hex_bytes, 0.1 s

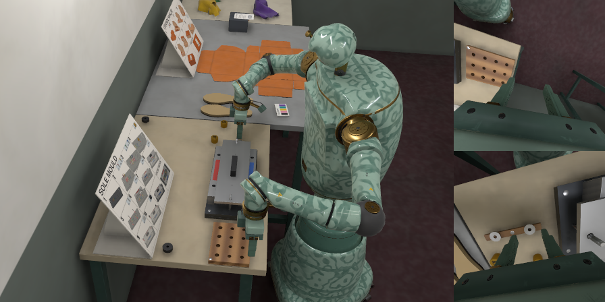R 96 1203 1692, -1 100 0, -8 0 -100, 48. L 108 1087 982, -1 100 -1, 0 -1 -100, 59. Base. Camera 1262, 2 61 79, 100 -4 0

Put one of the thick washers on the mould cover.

7FC8028028008008008FC7FA8038048008008007728098057FE
